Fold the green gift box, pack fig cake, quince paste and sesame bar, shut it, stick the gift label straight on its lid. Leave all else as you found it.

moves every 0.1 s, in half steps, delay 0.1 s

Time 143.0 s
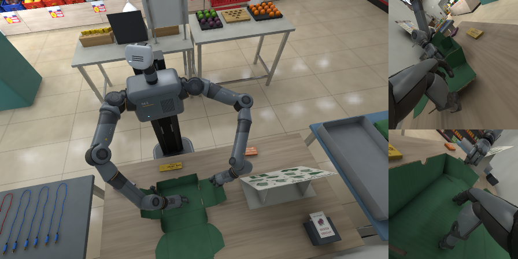C557 R463797314503600499597497523096t517486621i529607623m506607625r487540567e381697343 L525785339490599488597513521023t517480606i527424609m506456575r487459566e562707426

hold
L493516493t500501501
L497514494502500504500
L518512498500500508500t500500501
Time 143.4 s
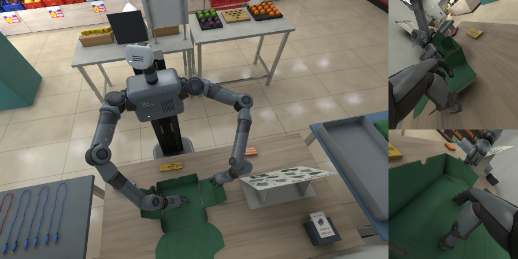C557 R462797314503600499597497523096t517487621i529607623m506607625r487540567e381697343 L525785339490599488597513521026t518482607i527424609m506456575r487459566e562707426

L540514502499500513500
L551522502498500514500t500500501
L547534500497500511500t500501500
Rt501505501 L534546499497500511500
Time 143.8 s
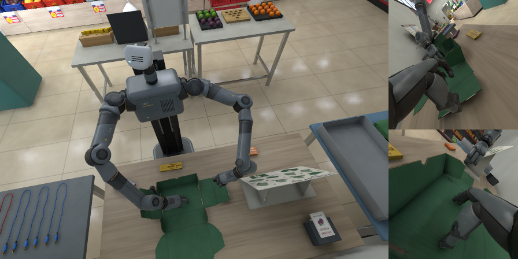C557 R462797313503600499597497523096t517487621i529607623m506608625r487540567e381697343 L531787340483598487596520520026t517482608i527424609m506456575r487459566e561710427

L518552495499502513500
Rm500499501 L507546490
L496534490
L487520490e498502493
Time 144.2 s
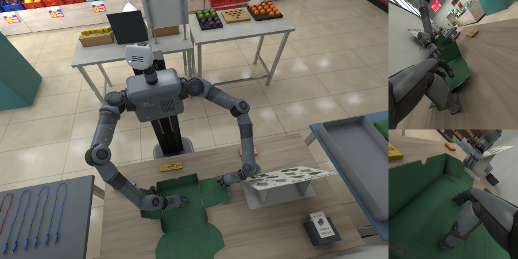C557 R462797313503600499597497523096t517487621i529607623m506608625r487540567e381697343 L535796341475596486594528519027t517483608i527424609m506456575r487459566e558717424

L480510489e501496496
R500540503 L477504486
L480502483
L491490466499500507500
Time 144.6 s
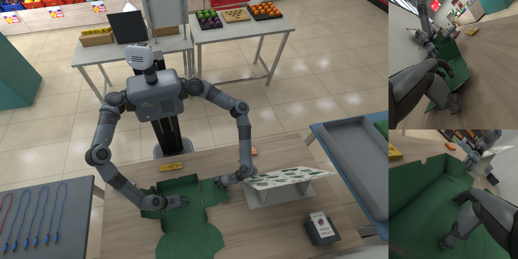C557 R462797313503600499597497524096t517487621i529607623m506608624r487540567e381697343 L531798340475596486594527519027t517483608i527424609m506456575r487459566e558717424

L499476449497500511500
Rm500498502 L491462458495502514500
L480450475495502514500
L473444488495500511500e514480514
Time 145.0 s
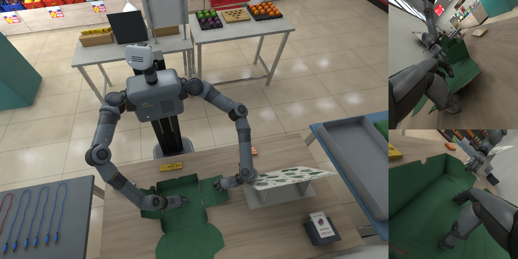C557 R463797313503600499597497524096t517487621i529607623m506607624r487540567e381697343 L528792333469594483592534518027t517483608i527424609m506456575r487459566e556718419

L467444488496500507500e516474512
L461446485497500503500
Rm500499503 L453446483499500499500
L447454483497500497500
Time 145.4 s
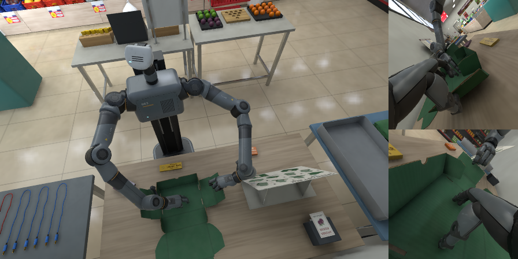C557 R463797313503600499597497524096t517486621i529607623m506607624r487540567e381697343 L520778331464591480591539516027t517484608i527424609m506456575r487459566e559713422

Rt500505501 L443460482497500497500
L442466480497500497500
Rm500499502 L440474479497500497500e500486486
L434484476500498492500t500499500e498478479
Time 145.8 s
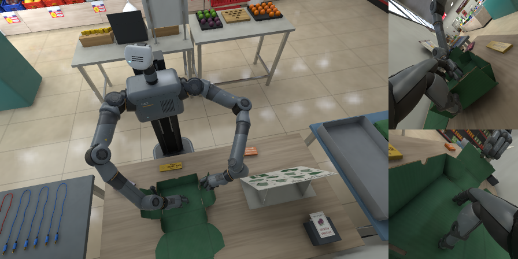C557 R463797313504600499597497524096t517487621i529607623m506607625r487540567e381697343 L507768328467592477592537515027t517484608i527424609m506456575r487459566e560709422

L433494478502498483500e494476466
L433502478505498480500e491476463
L439508477505496480500
Rm500499501 L449514479505496483500
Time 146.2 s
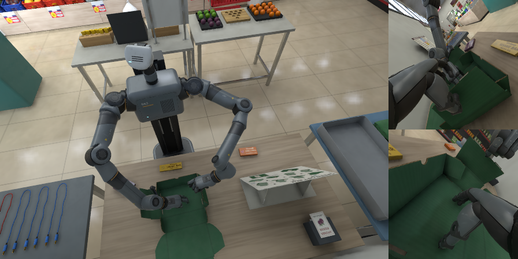C557 R463797313504600499597497523096t517487621i529607623m506607625r487540567e381697343 L493765325477595478595526517027t517483608i527424609m506456575r487459566e559705415

L460516481502496486500
L480512486t500499499
L497508492500500497500
hold
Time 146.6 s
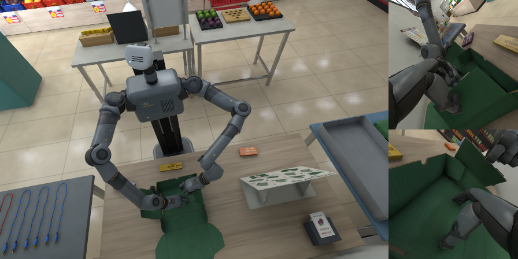C557 R463797313503600499597497523096t517487621i529607623m506607624r487540567e381697343 L484767322488597479597516520027t517483608i527424609m506456575r487459566e556702409

hold
L501506493501500501500
Lt500501500
L504506493t500501501
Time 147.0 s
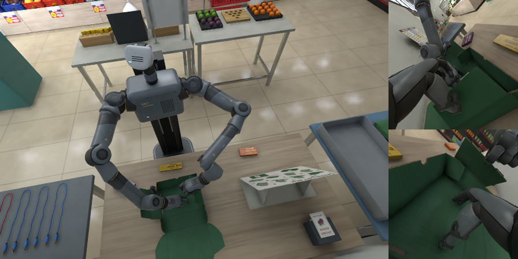C557 R463797313503600499597497523096t517486621i529607623m506607624r487540567e381697343 L484767322489597479597516519026t517483607i527424609m506456575r487459566e556702409

hold
Rm500499502 L504506493
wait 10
Rm500499503
hold
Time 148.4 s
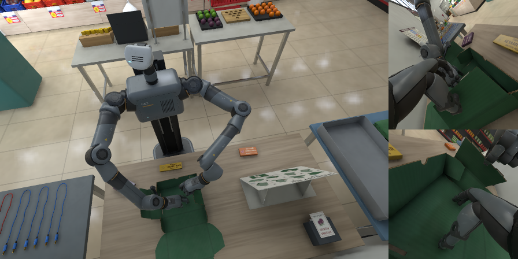C557 R463797313503600499597497523096t517486621i529607623m506607624r487540567e381697343 L484767322488597479597516519027t517484608i527424609m506456575r487459566e556702409

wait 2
Rm500500502
hold
L504506493
Rm500500501 L530500498500502508500t501499499
L570494508496504521500
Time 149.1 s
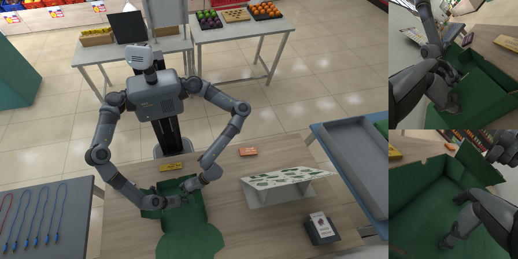C557 R463797313504600499597497523096t517487621i529607623m506607625r487540567e381697343 L484767322488597479597516519027t517484608i527424609m506456575r487459566e556702409

L597498515495504528500e526518563
L606510516495504528500e518522556
L602526515498504523500e508526538
L596544512503502514500t500501501e500526520
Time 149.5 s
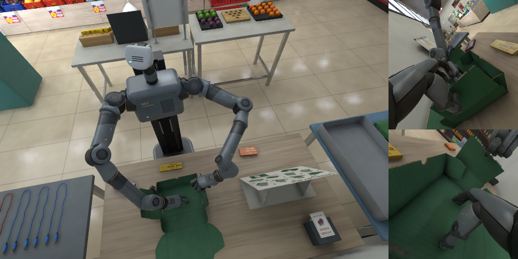C557 R463797313503600499597497523096t517487621i529607623m506607625r487540567e381697343 L500766326472593476593533516026t518483607i527424609m506456575r487459566e560706420

L581516508506502506500
L560460504t499500500
L536442477501498493500t499495500i499505500
L517474439497494483500
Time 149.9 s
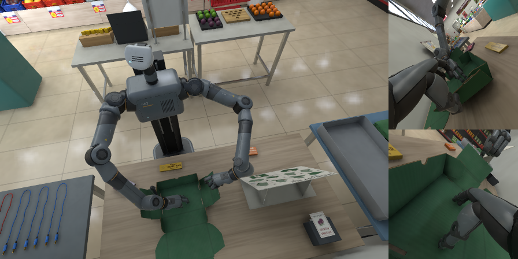C557 R463797313503600499597497523096t517487621i529607623m506607625r487540567e381697343 L517765330465591478591538515027t518483608i527424609m506456575r487459566e561707424

L505504411495494476500t500496500i499505500e480492442
R499540501 L496514402495494473500e473492433
L488520406495492473500t500501500i500501500e469496434
R500540503 L482530411492492473500t501498499i500504498m500500499r500500499e466498437
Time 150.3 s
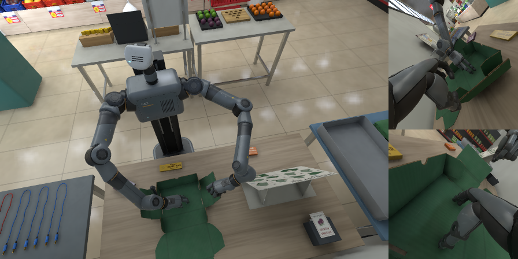C557 R463797313503600499597497523096t517487621i529607623m506607625r487540567e381697343 L518762315481595474595524517019t517478607i526430609m506456575r487459566e558704414

Rm500499501 L475538419492492473500t500501500i500501500m500500501r500501500
L468546423494492472500t500499500i500503500m500501500
L467560433494492472500i500498501m500500501r500500501
L468572444492492473500
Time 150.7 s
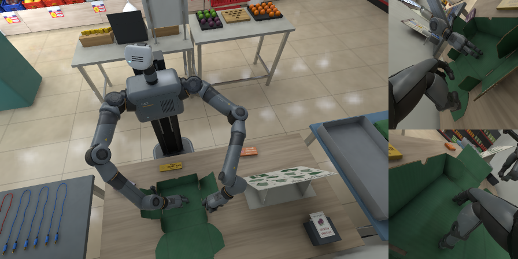C557 R463797313503600499597497523096t517487621i529607623m506607624r487540567e381697343 L513769299501595469597506522018t517478607i526432608m506456575r487460566e549705400

L472584460492492473500
Rm500499502 L480590475492492473500
L487572485492494479500
L494536492
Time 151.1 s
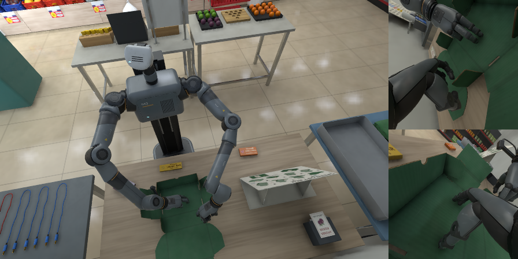C557 R463797313503600499597497523096t517487621i529607623m506607624r487540567e381697343 L508784291522591465595488528018t517477607i526430609m506456575r487460567e541709393

L500514494
hold
hold
Rm500499503
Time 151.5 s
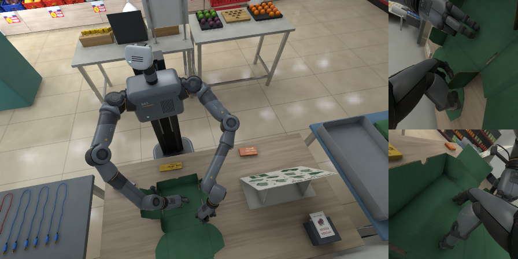C557 R463797313503600499597497523096t517487621i529607623m506607624r487540567e381697343 L507788290526589463594484529018t517477607i526430609m506456575r487460567e540710392

hold
hold
hold
L500506492t500499500i500501500
L496506490m500500499
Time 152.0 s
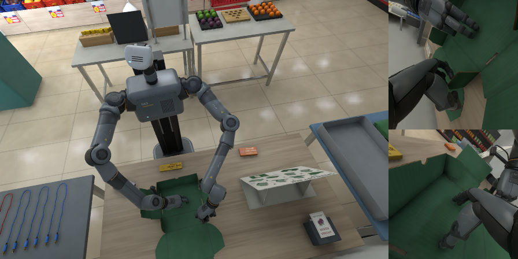C557 R463797313503600499597497523096t517487621i529607623m506607625r487540567e381697343 L507788290526589463594484529018t517477607i526430609m506456575r487460567e540710392

Lt500494499i499505498m500500498r500500498
L501508493t500496500i500504500m500500499r500500499
Li500504501m500500501
Lt500499501i500504501m500500501r500500501
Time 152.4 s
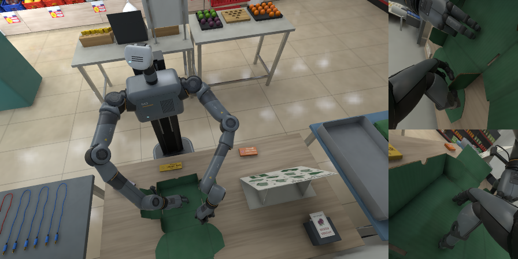C557 R463797313504600499597497523096t517487621i529607623m506607625r487540567e381697343 L505788290526589463594484529012t517473607i526434608m506456574r487460566e539711392

Lt500498500i500505500
Rm500499501 Lt500497500i500505500
Lt500497500i500505500
Lt500497500i500505500
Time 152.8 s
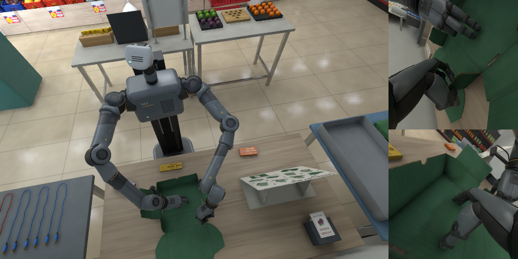C557 R463797313504600499597497523096t517487621i529607623m506607625r487540567e381697343 L505788290526589463594484529007t517471608i525439609m506456575r487460567e539711392

Lt500497500i500505500
L503506494t500497500i500505500
Rm500499502 Lt500496500i500505500
Lt500496500i500504500
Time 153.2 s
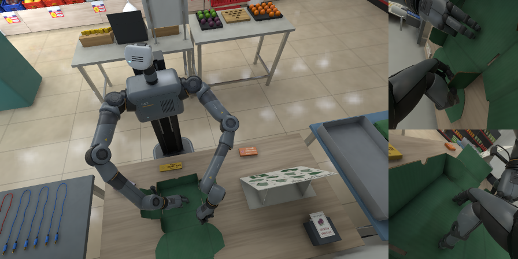C557 R463797313503600499597497523096t517487621i529607623m506607624r487540567e381697343 L505788290526589463594484529000t517468608i525446609m506456575r487460567e539711392

Lt500495500
Lt501496498i500504497m500500499r500500499
Lt501491495i499509494m500500497r500500497
Lt502487492i499513490
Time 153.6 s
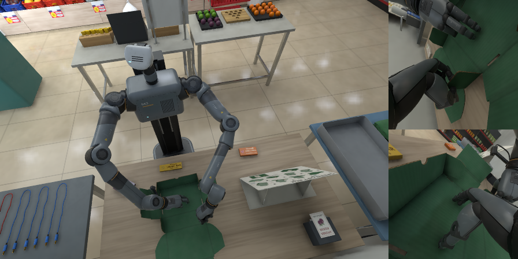C557 R463797313503600499597497523096t517487621i529607623m506607624r487540567e381697343 L505788290526589463594484529000t517465608i524448609m506456575r487460566e539710392

Lt502488493m500500497r500500497
Lt502487493i499514491m500500497r500500497
Lm500500497r500500497
Rt501505501 Lm500500497r500500497
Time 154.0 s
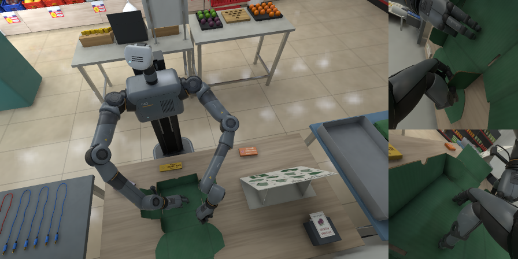C557 R463797313503600499597497523096t517487621i529607623m506607624r487540567e381697343 L505788290526589463594485529000t517464607i524449609m506455571r487460562e539711392

hold
Lm500500497r500499497
L506504497e504490498
L506498506
L505492513m500500497r500499499
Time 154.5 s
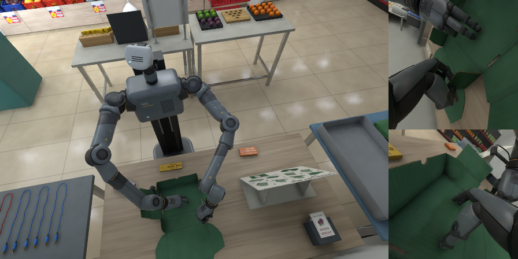C557 R463797313503600499597497523096t517487621i529607623m506607624r487540567e381697343 L505787290526589463594485529000t517464608i524449609m506454568r487459558e539710392

L503492517
Rm500499503 L500492520
L498492526i499515488m500500498r500499499
L496494530
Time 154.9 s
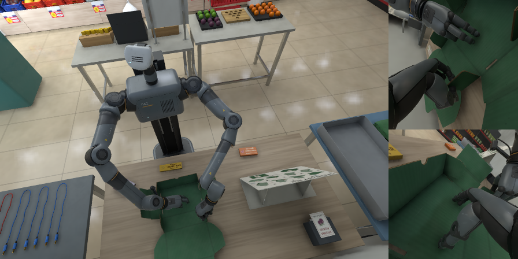C557 R463797313503600499597497524096t517487621i529607623m506607624r487540567e381697343 L505784293526589462594485530000t518464607i524448611m506454566r487458557e544707395

L497496535
L497500538
R499538501 L495506537
Rt500505501m500499501 L494510538
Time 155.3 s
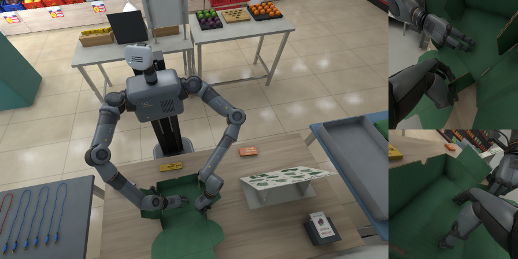C557 R463797313504600499597497524096t517487621i529607623m506607625r487540567e381697343 L503782301526589462594485530000t517464607i524448611m506454564r486457556e549706400

L494516538
R500538503 L495520537
R500538503 L495524534
L494528533
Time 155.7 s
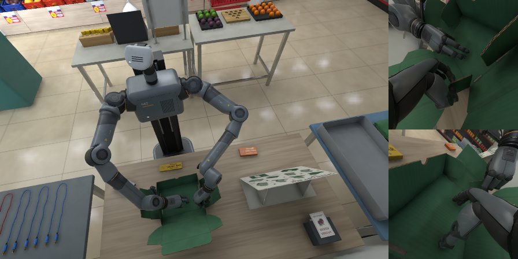C557 R463797313503600499597497524096t517487621i529607623m506607625r487540567e381697343 L502782308526589462594485530000t517464607i524448611m506454564r486457556e553706405

R499538501 L495530528t502488495m500501499
L496530524
L496530518
L496530516
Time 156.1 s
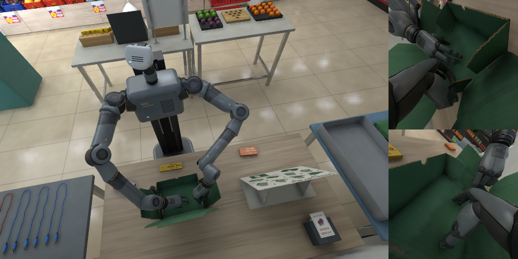C557 R463797313503600499597497524096t517487621i529607623m506607625r487540567e381697343 L500785315526589462594485530000t517464607i524448610m506455563r486457556e554707409

L499526510
L499524504
L500524500
Rm500498501 L501522499
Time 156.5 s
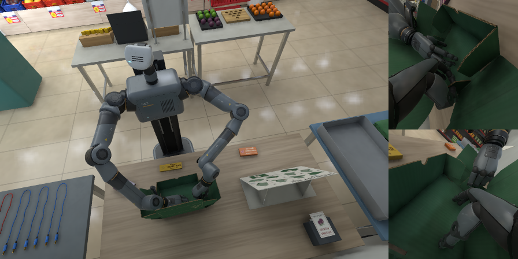C557 R463797313503600499597497523096t517487621i529607623m506607625r487540567e381697343 L500788317526589462594485530000t518464607i524449610m506455563r486457556e555709410

hold
R499540501 L501516496
Rm500498502 L501516496504500498500
hold
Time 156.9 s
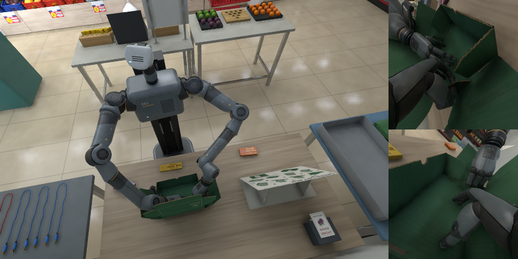C557 R463797313503600499597498523096t517487621i529607623m506608624r487540567e381697343 L500789318526589462594485530000t518465607i524449609m506455563r486457556e555709411

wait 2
Rm500497503
Rt501505501
hold
R500540503 L503514494
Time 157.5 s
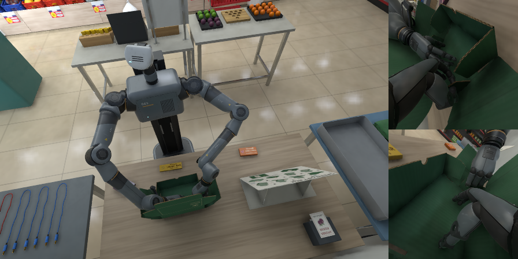C557 R462797313503600499597497523096t517487621i529607623m506608625r487540567e381697343 L500789318526589462594485530000t518465607i524449609m506455563r486457556e555710410

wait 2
Rm500497502
hold
R499536501t501510504i500498501m500496502
R496502502t500511503i499493501m500492500
R490456502t500512503m500498500
R483414509502500507500t501522502i500495501m500493500r500500498
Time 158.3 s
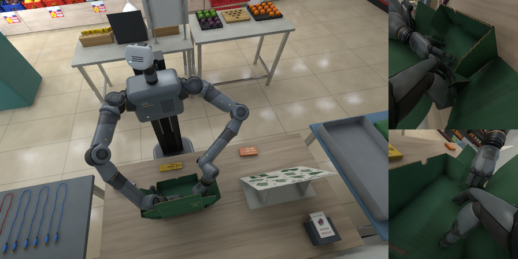C557 R462797314502600499597498523096t516492623i529603625m506605625r487540567e381696343 L500789318526589463594485530000t518465607i524449609m506455563r486457556e555710411

R472396523t501532500i500492502m500487501r500500497 L500512500
R459414549t500495499i501506498m500500499r500500501
R446434568i501505497m500499499r500500502
R438456579
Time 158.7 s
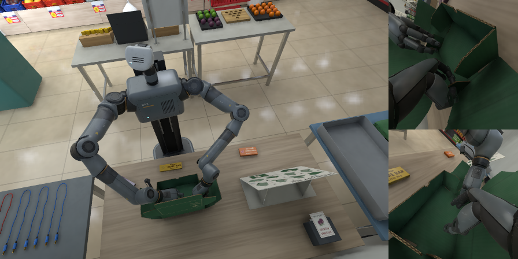C557 R456778319499600499597501523061t517516625i528593627m506595625r487540565e372677344 L500789317526589463594485530000t518465607i524449609m506455563r486457556e555709410

R436472585503500503500
R437496586
R438522585i500499500
R445556566501500501500
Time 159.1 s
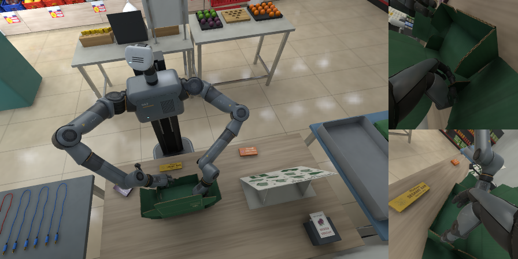C557 R442771337498600499597502523083t517497624i528598624m506596624r487540567e357667352 L500789317526589463594485530000t518465607i524450608m506455563r486457556e555709410

R457580539
R476568510
R497534486501500501500 L501512501
R509510467
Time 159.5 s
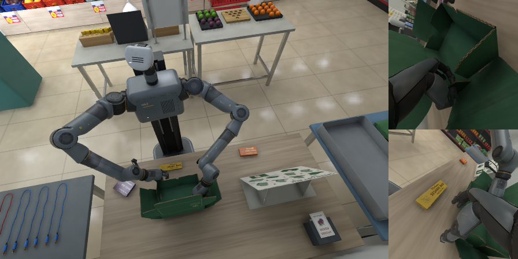C557 R433784347498600500597502522083t517497624i528597624m506596624r487540567e350675354 L500790317526589463594485530000t518465607i524450608m506455563r486457556e555709410

R513502454
R510500460
R504498476
R497478494
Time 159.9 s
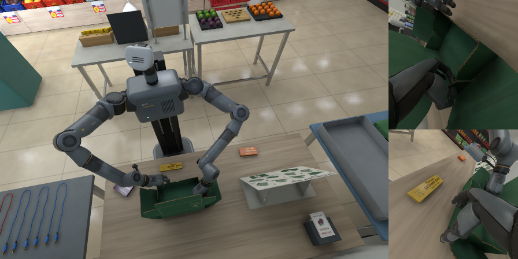C557 R435785340498600500597502523083t517497624i528597624m506596624r487540567e353677352 L500790317526589463594485530000t518465607i524450608m506455563r486457556e555709410

R492452506t500501500i500499500 L500512503
R473430496498500496500m500499500
R453422474496498493500e431478555
R438424452494498489500
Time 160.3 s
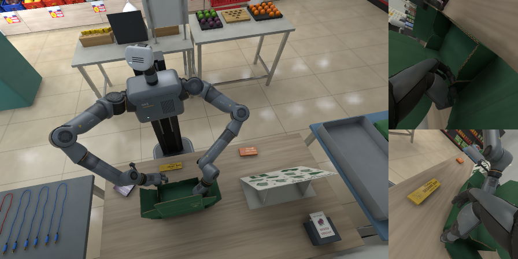C557 R432776339499600499597501522081t517498624i528596624m506596624r487540567e349670356 L500789317526589463594485530000t518465607i524450609m506455563r486457556e555709410

R429438438494498489500
R426454430494498489500
R423472424494500492500
R418490424494500492500
